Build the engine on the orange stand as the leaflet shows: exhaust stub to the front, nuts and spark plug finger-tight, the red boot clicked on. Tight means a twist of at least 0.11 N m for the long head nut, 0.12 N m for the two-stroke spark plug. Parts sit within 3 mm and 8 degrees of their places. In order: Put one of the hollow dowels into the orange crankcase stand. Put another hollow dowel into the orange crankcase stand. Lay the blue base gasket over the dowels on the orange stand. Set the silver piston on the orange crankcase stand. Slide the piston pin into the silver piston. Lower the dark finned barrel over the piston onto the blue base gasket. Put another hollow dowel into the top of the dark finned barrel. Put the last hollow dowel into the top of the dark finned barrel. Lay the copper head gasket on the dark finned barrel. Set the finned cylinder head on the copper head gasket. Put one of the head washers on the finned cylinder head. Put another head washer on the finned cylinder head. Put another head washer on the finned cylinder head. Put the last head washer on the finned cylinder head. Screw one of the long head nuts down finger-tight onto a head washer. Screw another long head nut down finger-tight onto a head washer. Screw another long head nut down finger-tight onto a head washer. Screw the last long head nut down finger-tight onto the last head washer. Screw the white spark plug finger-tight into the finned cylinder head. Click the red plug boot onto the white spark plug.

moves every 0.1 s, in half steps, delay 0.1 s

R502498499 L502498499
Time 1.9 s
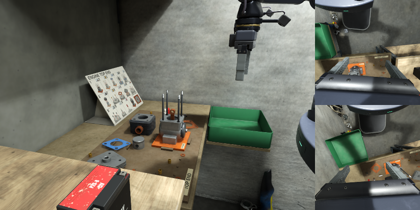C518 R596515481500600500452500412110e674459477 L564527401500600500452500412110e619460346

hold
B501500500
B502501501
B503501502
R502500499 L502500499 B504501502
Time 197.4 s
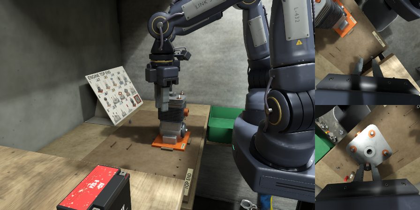C518 R510554463500600501439500421021e581462456 L502550394500600501545501410026e574458385

R502498499499386498500
R503498501499382498500
R503500501500384500500e501502530
R502498499500386500500
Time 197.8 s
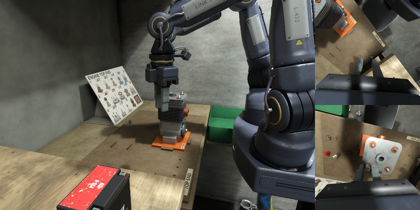C518 R510554463500600500511500401021e581462463 L502550394500600501545501410026e574458385

R504498499500386500500
R502498499500384500500
R502500499500386500500
R502500499500384500500
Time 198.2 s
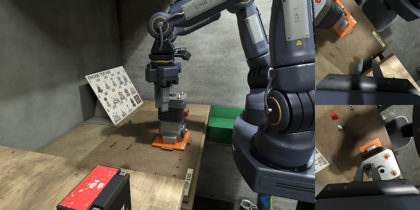C518 R510554463500600500588500452021e581463471 L502550394500600501545501410026e574458385

R502498499500390500479
R502498499500434500500
R502498499500474500500
hold
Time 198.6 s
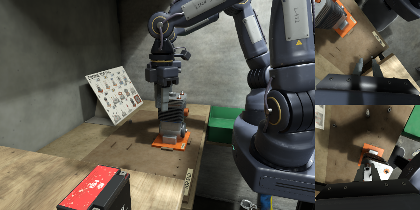C518 R510554463500600500599500512014e581464475 L502550394500600501545501410026e574458385

R504498499500508500500e501498491
R504498499500550500500e499496481
R504498499500592500500
R504498499500610500500
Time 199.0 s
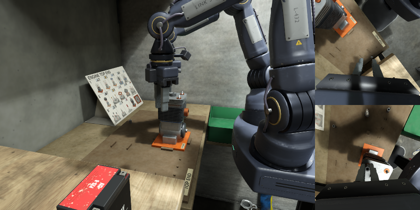C518 R510554463500600500600500499013e581463473 L502550394500600501545501410026e574458385

R502498499500612500500
R502498499500614500500
R502498499500614500500e498498464
R502498499500616500500
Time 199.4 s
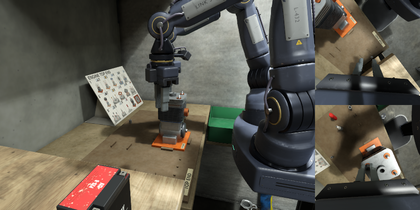C518 R510554463500600500567500426013e581462468 L502550394500600501545501410026e574458385

R502498499501616502500
R501498502501616502500
R501498502500616500500
R501498502500614500500e495502457
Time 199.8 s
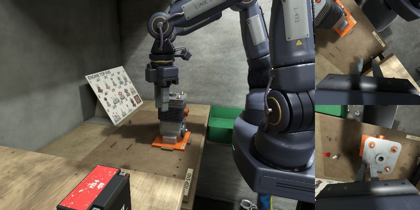C518 R510554463500600500486500401013e581462460 L502550394500600501545501410026e574458385

R501498502500612500500
R501498502502612499500
R501498502502614499500
R501498504502614499500
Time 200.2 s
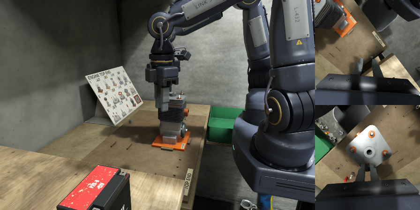C518 R510554462500600500416500446013e581463451 L502550393500600501545501410026e574458385

R503498503503616501500e492514447
R503498503503616501500
R503498503500612500500
R503498503500612500500
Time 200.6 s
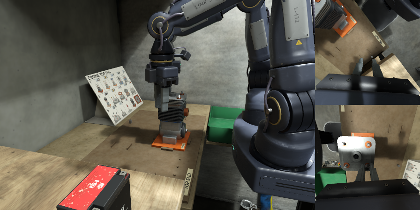C518 R510554462500600500404500529013e579465440 L502550393500600501545501410026e574458385

R503498503502616499500e486528443
R503498503502616499500
R505498502502608499500
R505498502500568500500
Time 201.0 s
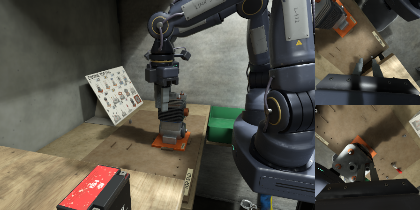C518 R510554463500600500466500594014e576472427 L502550393500600501545501410026e574458385

R503498501500528500500
hold
hold
R503498501500502500510
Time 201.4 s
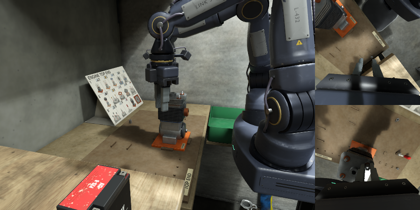C518 R510554463500600500486500599015e576472426 L502550393500600501545501410026e574458385

R503498501500502500507
hold
hold
hold
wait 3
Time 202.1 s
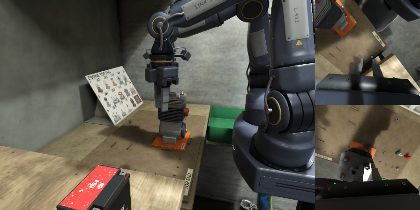C518 R510554463500600500487500599022e576472426 L502550394500600501545501410026e574458385

R502488499
R503472501500498500500 L501500497
R510448509500492500500 L494504491498496501500
R520430522501484502500 L486510482498490501500
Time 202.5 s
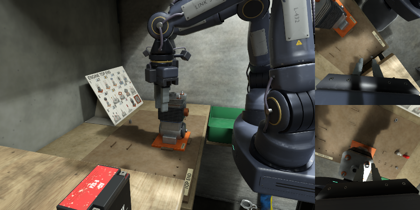C518 R510550463500600500486500599022e577472427 L502550393500600501545501411026e573458385

R539428543500468500500 L475528471496472506500
R554442560500456500500 L469548461494452511503
R563460572500450500500e550462555 L469562461490440513500
R567472576500448500500 L472568464486434512504
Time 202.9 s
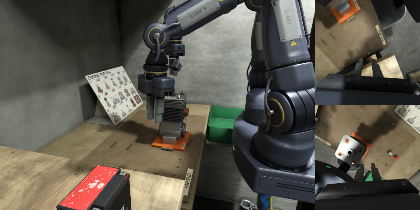C518 R519536473499600500460500592022e586464435 L496558386495600496567500425026e569461391

R569482580501446497500 L476572467483430511500e456560595
R572490581501446497500 L482576471485430510500e454572594
R572496581500446500500 L488578475484430509500e449580587
R571500579500446500500 L494576479483434507500e449586577
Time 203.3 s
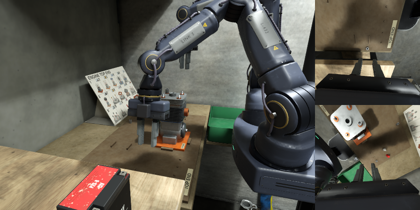C518 R534533491500600500427500569022e598457450 L491575379494598481595499469030e559473410

R571502579502446499500 L497574486486450503500
R572502581502446499500 L499568492492466501500
R570502577502450499500 L500546496496482501500
R569504576502452499500 L501530497
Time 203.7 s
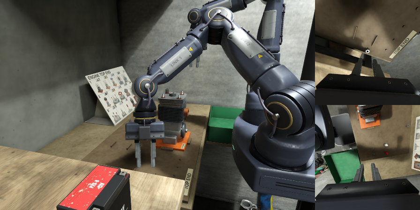C518 R549534509499600500406499534022e613455468 L490590377501596471600500503030e549490423

R563504565501464497500 L502514499
R550502549501480497500
R533500534502490499500
R522498521 L501498497
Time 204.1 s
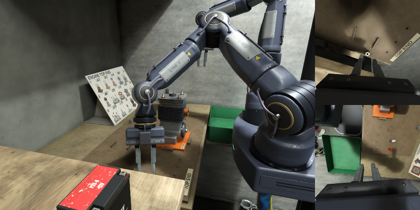C518 R560535523500600500401500512022e619456474 L490593377501596470600500504030e547492424

R512496508500500500500
hold
R501498497
hold
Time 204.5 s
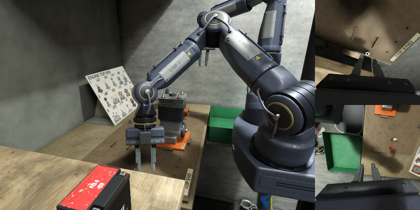C518 R562535525500600500401500511022e619456474 L490593377501596471600500504030e547492423

L501500497
L501508497
L501520497
L501534497
